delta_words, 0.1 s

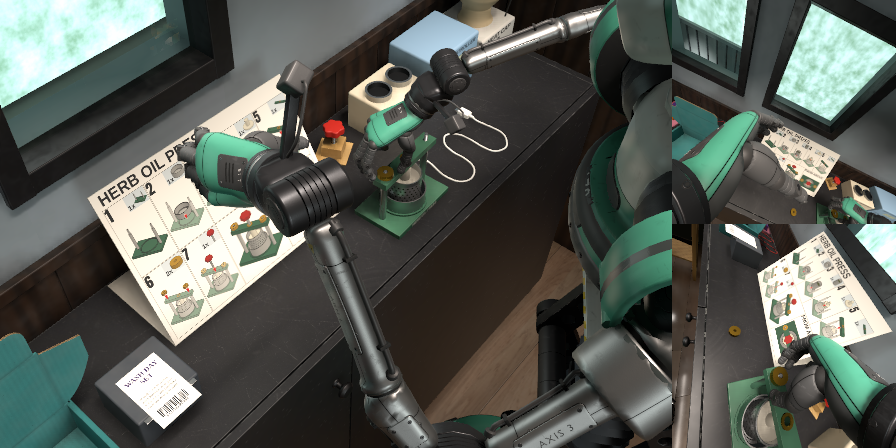R 93 1008 1025, 1 100 1, -98 1 -20, 41, tips 15 19 124, 24 75 125, 6 75 125, -10 40 66, -21 39 60. L -98 605 662, 15 55 82, 99 -6 -14, 96, tips 15 12 123, 21 -106 124, 4 -106 125, -13 -107 122, -28 -104 102. Base. Camera 1150, 0 75 66, 100 0 0

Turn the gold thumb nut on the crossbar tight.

R left 2 up 1 away 3 ccw 20 open 1t500500500i500500500m500500500r500500499l501500500 L right 0 B500500500
